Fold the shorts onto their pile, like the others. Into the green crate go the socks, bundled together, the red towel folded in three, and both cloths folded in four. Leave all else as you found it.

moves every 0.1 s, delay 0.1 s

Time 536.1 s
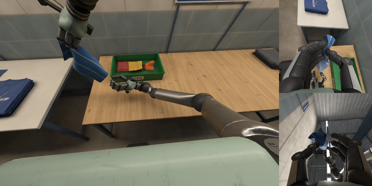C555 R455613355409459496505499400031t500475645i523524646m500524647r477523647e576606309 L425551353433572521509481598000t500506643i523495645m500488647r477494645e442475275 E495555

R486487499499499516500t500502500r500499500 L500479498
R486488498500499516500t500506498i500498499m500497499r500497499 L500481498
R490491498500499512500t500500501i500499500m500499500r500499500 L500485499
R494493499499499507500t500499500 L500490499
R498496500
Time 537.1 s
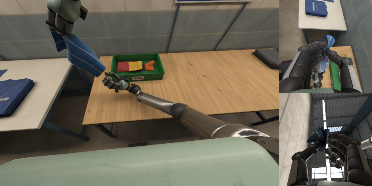C555 R448606355426433494509500400028t500476645i523522646m500522646r477522646e552617302 L425540353433572521509481598000t500506643i523495645m500488647r477494645e445473271 E495555

L499499498
hold
L500499498
hold
hold
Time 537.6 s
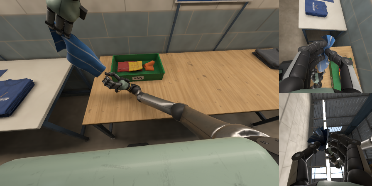C555 R448606355426433494509500400028t500476645i523522646m500522646r477522646e553617302 L425540353433571521509481598000t500506643i523495645m500488647r477494645e445473271 E495555

hold
hold
hold
hold
hold
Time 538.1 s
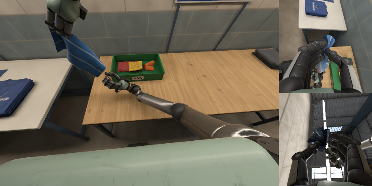C555 R448606355426433494508500400028t500476645i523522646m500522646r477522646e553617302 L425540353433571521509481598000t500506643i523495645m500488647r477494645e445473271 E495555

hold
hold
hold
hold
R499498498t500501500i500499500m500499500r500499500
R497496497t500502500
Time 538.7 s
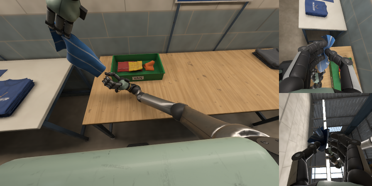C555 R448606355426433494508500400028t500476645i523522646m500522646r477522646e553617302 L425540353433571521509481598000t500506643i523495645m500488647r477494645e445473271 E495555

R494494496t500505499i500498500m500497500r500497500
R492493495t500502500
R490490495t500504500i500496500m500496500r500495500
R489489496m500496500r500495500
R488489497t500503500i500496500
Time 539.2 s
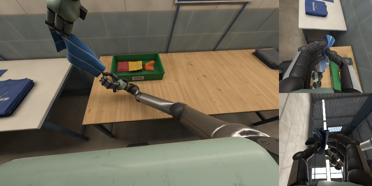C555 R444603353426433494509500400022t500480644i523520646m500519646r477519646e552616302 L425540353433571521509481598000t500506643i523495645m500488647r477494645e445473271 E495555

R488489497i500499500m500499500r500499500
R488489498t500505498i500498499m500497499r500498499
R489490498t500501500i500498500m500499500r500499500
R492491498t500501500i500499500r500499500
R496494498t500504499i500498500m500498500r500497500
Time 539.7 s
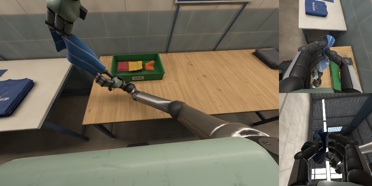C555 R438598353426433494509500400013t500484644i523516646m500515646r477515646e548614304 L425540353433572521509481598000t500506643i523495645m500488647r477494645e445473271 E495555

R498497498t500500501i500499500m500500501r500500501
R500498499t500501500m500499500r500499500
Rt500505499i500497500m500497499r500497499
R501499499t500506498m500496498
Rt500503499m500497499
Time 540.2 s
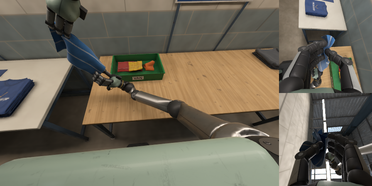C555 R436596352426433494509500400011t500486644i523514646m500514646r477513646e548614304 L425540353433572521509481598000t500506643i523495645m500488647r477494645e445473271 E495555

Rm500499500r500499500
Rt500498501i500501500
hold
Rm500501501r500501501
Rt500498501
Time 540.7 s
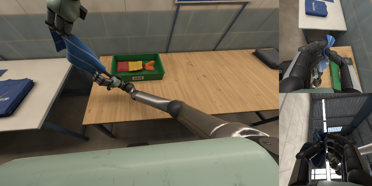C555 R436596352426433494509500400006t500488643i523513646m500511646r477511646e548614304 L425540353433572521509481598000t500506643i523495645m500488647r477494645e445473271 E495555

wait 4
Ri500500501
hold
hold
R500499499t500499501
R499500499i500499500m500499500r500499500
Rt500503501i500495500m500496500r500495500
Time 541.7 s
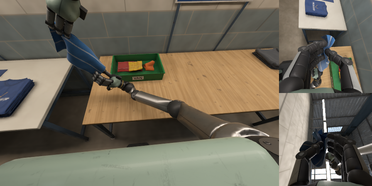C555 R436597352426433494508500400009t500486645i523513647m500512646r477512647e548614304 L425540353433572521509481598000t500506643i523495645m500488647r477494645e445473271 E495555

Rt500505500m500495500
Rt500505500i500494500m500495500r500495500
Rt500506500i500494500m500495500r500495500
Rt500505500i500494500m500495500r500495500
Rt500506500i500494500m500494500r500494500
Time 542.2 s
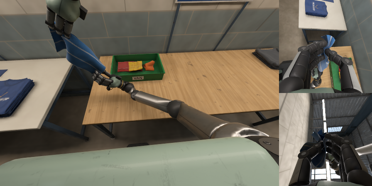C555 R436597352426433494509500400000t500490646i523506647m500508647r477506647e547614304 L425540353433572521509481598000t500506643i523495645m500488647r477494645e445473271 E495555

Rt500507499i500495500m500492499
Rt500506498i500497499m500494498r500498499
Rt500511495i500495498m500490496r500495498
Rt500515493i500494497m500487494r500494497
hold
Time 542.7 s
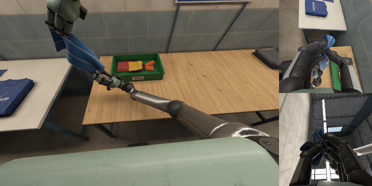C555 R436597353426433494508500400000t500494646i523499646m500509649r477499646e547614304 L425540353433572521509481598000t500506643i523495645m500488647r477494645e445473271 E495555

Rt500513494
hold
hold
hold
hold
